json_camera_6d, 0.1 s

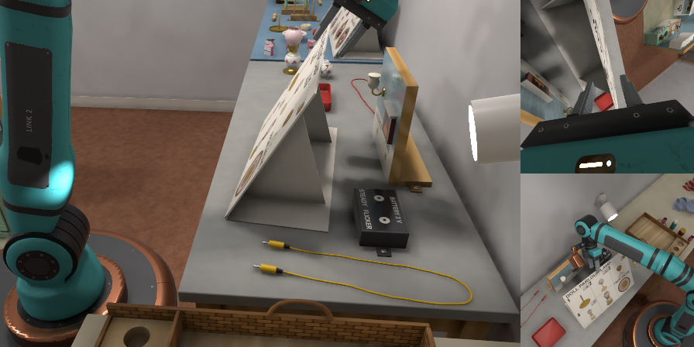R 133 -246 810, -45 56 70, -85 -51 -14, 45. Camera 515, 0 -84 -54
{"arm": {"position": [0.133, -0.246, 0.810], "rotation": [-0.278, 0.656, -0.702, -0.851, -0.507, -0.138], "gripper": 0.045}}

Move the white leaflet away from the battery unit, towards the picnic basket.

{"arm": {"position": [0.126, -0.236, 0.817], "rotation": [-0.277, 0.656, -0.702, -0.851, -0.507, -0.138], "gripper": 0.045}}
